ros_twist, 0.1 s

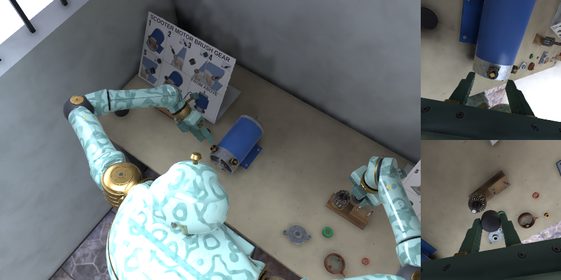R 507 -294 980, -1 0 -100, -40 -92 1, 33. L 408 239 927, 0 -68 -73, 1 -73 68, 56. Base. Camera -27 -199 2143, 32 31 -89, 61 -79 -6

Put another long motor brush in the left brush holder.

right_twist: {linear: {x: 0.000, y: 0.000, z: 0.000}, angular: {x: 0.00, y: 0.00, z: 0.00}}
right_gripper: {position: 0.023}
left_twist: {linear: {x: 0.091, y: 0.106, z: -0.032}, angular: {x: 0.68, y: 0.02, z: 0.05}}
left_gripper: {position: 0.056}
cmd_vel: {linear: {x: 0.000, y: 0.000}, angular: {z: 0.00}}
